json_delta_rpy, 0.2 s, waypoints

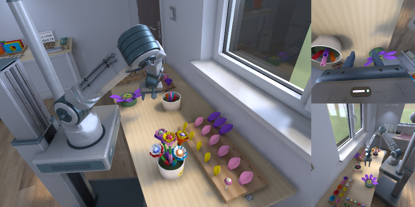R 325 287 102, -24 37 -90, -96 -24 15, 51. Base. Camera 410 -601 704, -4 81 -59, 100 -1 -9

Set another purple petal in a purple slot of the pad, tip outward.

{"arm": {"position": {"x": 62.2, "y": -34.5, "z": -0.1}, "rotation": {"roll": -0.1, "pitch": -0.5, "yaw": -18.0}}, "base": {"forward": 0.1, "left": 0.0, "turn_left": 0.0}}
